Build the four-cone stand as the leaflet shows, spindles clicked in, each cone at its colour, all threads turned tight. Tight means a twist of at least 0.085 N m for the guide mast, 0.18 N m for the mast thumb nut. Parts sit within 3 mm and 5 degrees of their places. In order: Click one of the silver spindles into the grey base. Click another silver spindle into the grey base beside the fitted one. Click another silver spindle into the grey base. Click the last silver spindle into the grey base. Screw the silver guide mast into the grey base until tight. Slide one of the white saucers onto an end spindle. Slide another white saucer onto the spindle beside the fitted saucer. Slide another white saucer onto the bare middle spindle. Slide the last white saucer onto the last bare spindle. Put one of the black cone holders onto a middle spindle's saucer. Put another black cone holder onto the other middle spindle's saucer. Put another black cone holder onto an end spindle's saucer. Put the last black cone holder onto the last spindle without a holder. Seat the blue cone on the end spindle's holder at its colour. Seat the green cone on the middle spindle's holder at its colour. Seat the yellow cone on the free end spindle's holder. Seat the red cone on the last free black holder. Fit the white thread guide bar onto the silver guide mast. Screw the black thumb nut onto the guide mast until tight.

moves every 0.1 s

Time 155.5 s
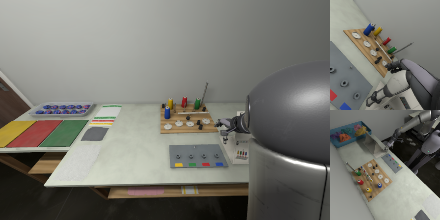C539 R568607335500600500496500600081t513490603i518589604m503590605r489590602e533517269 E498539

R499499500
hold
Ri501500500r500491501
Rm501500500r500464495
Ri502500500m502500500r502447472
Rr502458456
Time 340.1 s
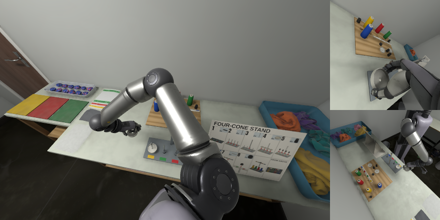C549 R454635327500600500587499550053t513507604i520572605m505573605r492536547e496550321 E455549

R488518485
R496512493
R499505498
hold
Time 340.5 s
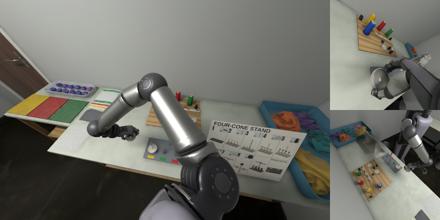C549 R452640324500600500587500550053t513507604i520572605m505573605r492536547e491553319 E455549

hold
R500499499 B499499500
B493496500
B483489500
B471480500
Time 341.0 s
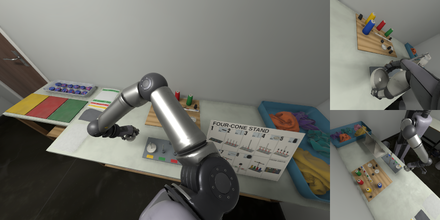C549 R453640324501600500587499550053t513507604i520572605m505573605r492536547e494553319 E455549

B461473500
B454469500
B452468500
B453468500
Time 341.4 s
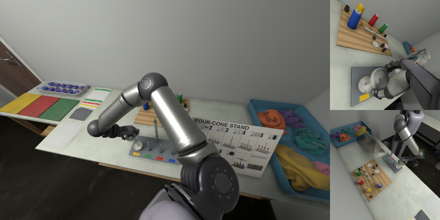C549 R452639324500600500587500550053t513507604i520572605m505573605r492536547e491553320 E455549

B457471500
B463475500
B473482500
B485490500
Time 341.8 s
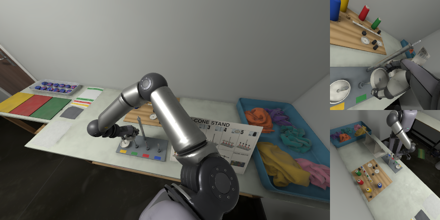C549 R451639324500600500587500550053t513507604i520572605m505573605r492536547e490553320 E455549

hold
hold
hold
hold
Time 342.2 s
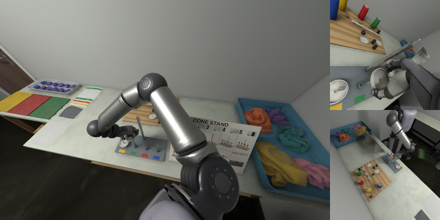C549 R452640324500600500587500550053t513507604i520572605m505573605r492536547e492553319 E455549

hold
hold
hold
hold
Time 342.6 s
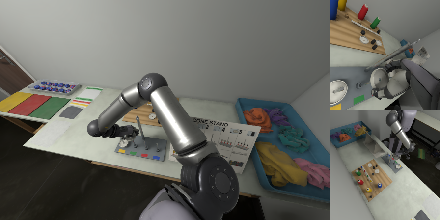C549 R452640324500600500587500550053t513507604i520572605m505573605r492536547e491553320 E455549

R499506499
R499512499
R499516499
R499515499
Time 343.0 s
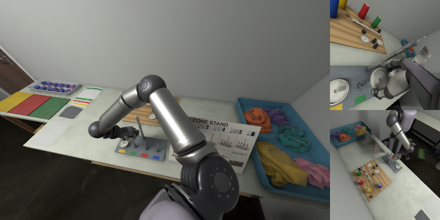C549 R451643324500600500587500550053t513507604i520572605m505573605r492536547e490556320 E455549

R500510499
hold
hold
hold
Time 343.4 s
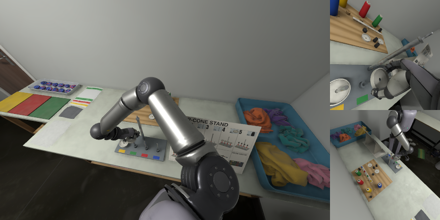C549 R451646324500600500587500550053t513507604i520572605m505573605r492536547e489557320 E455549

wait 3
R500502499
R500504499
R500506499
R500506499
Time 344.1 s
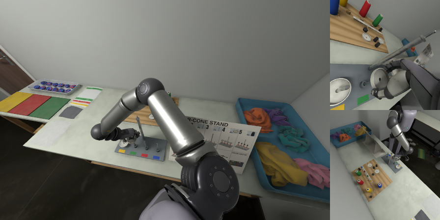C549 R451647324500600500587500550053t513507604i520572605m505573605r492536547e489558320 E455549

R501506499
R501505499
R500505499
R499502499
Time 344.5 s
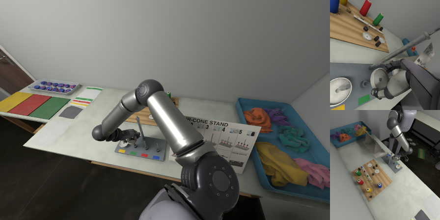C549 R452649324500600500587500550053t513508604i520572605m505573605r492536547e488559320 E455549

hold
Rt499510500m500494499r500501500
hold
hold
